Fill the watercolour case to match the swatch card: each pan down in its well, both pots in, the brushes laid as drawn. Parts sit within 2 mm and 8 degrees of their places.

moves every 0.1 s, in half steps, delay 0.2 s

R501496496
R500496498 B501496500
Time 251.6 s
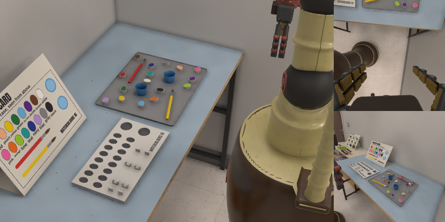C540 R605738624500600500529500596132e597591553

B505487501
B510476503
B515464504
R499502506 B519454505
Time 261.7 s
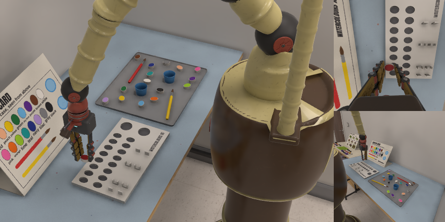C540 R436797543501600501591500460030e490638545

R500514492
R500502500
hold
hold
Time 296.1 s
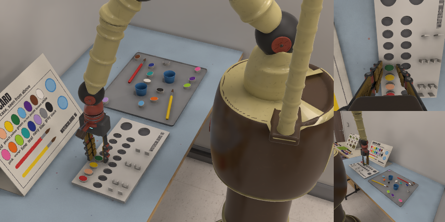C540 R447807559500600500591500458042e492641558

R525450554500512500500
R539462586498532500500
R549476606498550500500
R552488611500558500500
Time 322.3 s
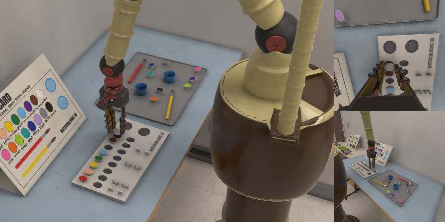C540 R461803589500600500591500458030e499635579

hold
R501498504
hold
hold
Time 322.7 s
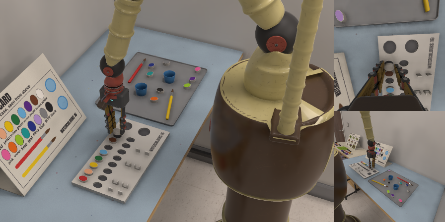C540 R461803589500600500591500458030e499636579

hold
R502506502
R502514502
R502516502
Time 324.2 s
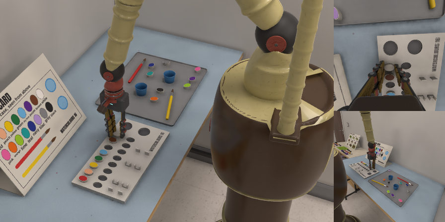C540 R461808590500600500591500458030e497640580

hold
hold
hold
R504488501
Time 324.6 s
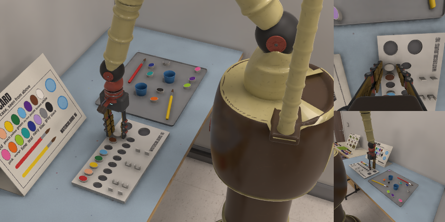C540 R461808590500600500591500458042e497640580

R504474501
R510458512
R523448529
R544450554500492500500
R563464581500480500500
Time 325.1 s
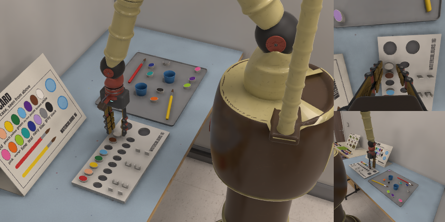C540 R462802591500600500591500458042e501633581

R576480598500470500500
R581492603500460498500
R581496603500456498500
R581498603500454498500
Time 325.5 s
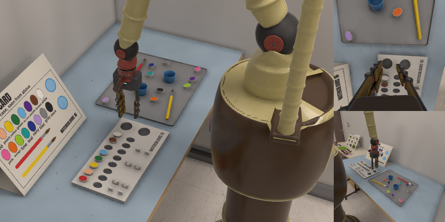C540 R475795609499600500596501474042e511627595

R581498603502454498500
R581498603502454498500
R581498601502454498500
R581498601502454498500
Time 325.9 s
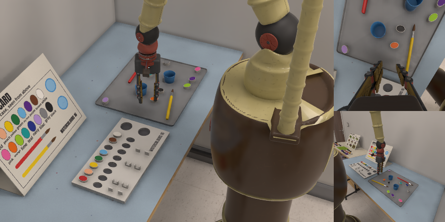C540 R493795631499600499600501508042e523627611

R581498603502454498500
R581496603502454498500
R581496601502454498500
R579498600502454498500
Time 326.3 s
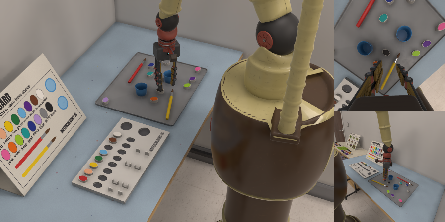C540 R510795654499600499591501541042e536628625

R579500602502456498500
R581502603502456498500
R576510596502462498500
R569522588504474499500
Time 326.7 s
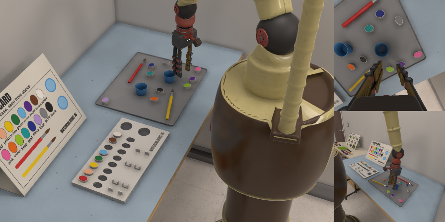C540 R527796676499600499573501569042e549632636

R552530566502486498500
R529532537
R510522512
R502508500
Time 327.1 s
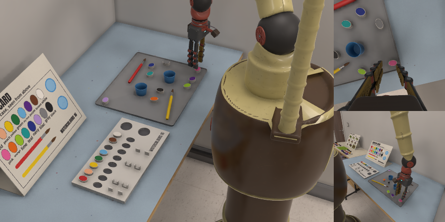C540 R540801693499600499560502580042e556640645

hold
hold
R502498498
hold
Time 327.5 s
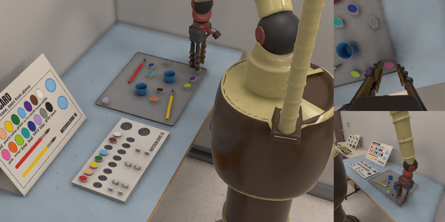C540 R541804693500600499560501580042e556641645

hold
R501496496
hold
hold
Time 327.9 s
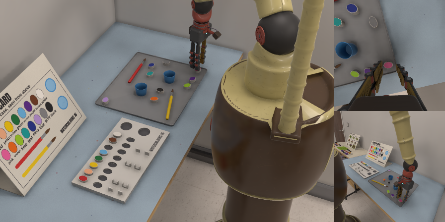C540 R541804694500600499560501580042e556642645

hold
R501510496502492500500
R499520496502486500484
R499522496500490500500
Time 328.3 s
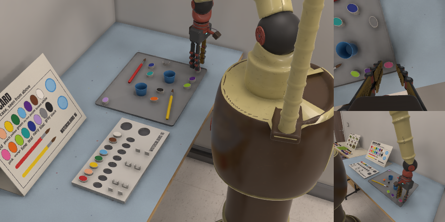C540 R541804693500600500560500580042e556642645

R498514500500496500500
R500506498
hold
hold
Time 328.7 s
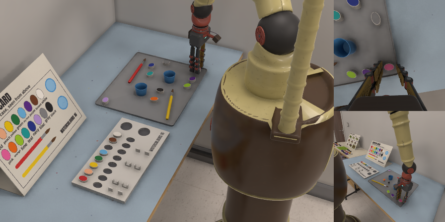C540 R540809693500600500555500584039e555646647

hold
hold
hold
hold
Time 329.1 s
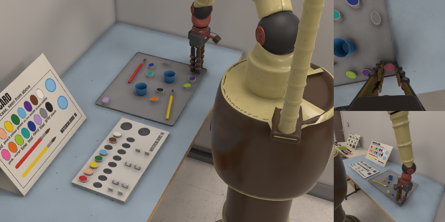C540 R540809693500600500555500584030e555646647

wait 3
R501480496
R499462494
R490444478
R479438455500502500500
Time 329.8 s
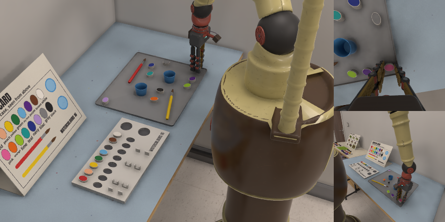C540 R540805693500600500555500584030e556642645

R460448426500508500500
R447466401498514500500
R440482387498522500500
R436490385498528500500
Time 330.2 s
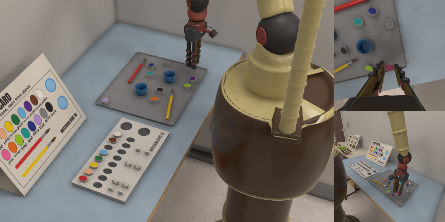C540 R532795678500600501559499581030e550631635

R439498383498532502500
R438498385498534502500
R438498385498534502500
R436498385498532502500
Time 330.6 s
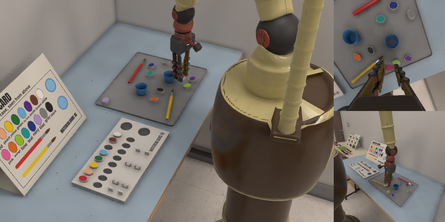C540 R518794654501600501576499565030e538626623

R439500383498532502500
R436498385500534502500
R437498383498534502500
R437498383498534502500
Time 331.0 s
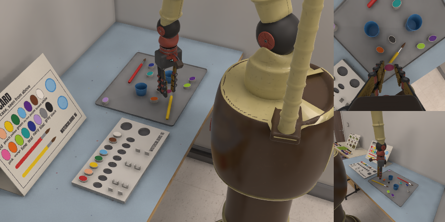C540 R504794629501600501590499544030e526624608

R438498385497534504500
R436498385497534504500
R436498385498534502500
R436498385498532502500
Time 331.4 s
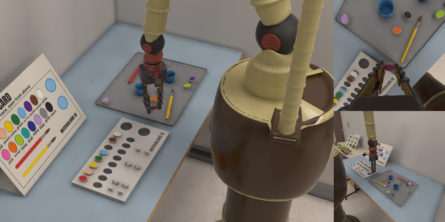C540 R490794604500600501598500520030e515623591

R436498385498532502500
R436498385498534502500
R436498385498534502500
R436498386496534501500
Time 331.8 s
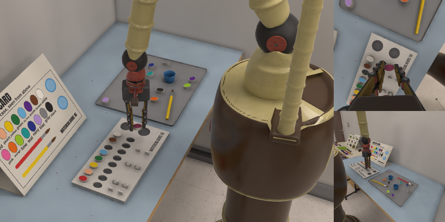C540 R476794580500600501600500496030e507624572

R436498386496534501500
R436498386498534502500
R436500386498530502500
R437506389498526502500
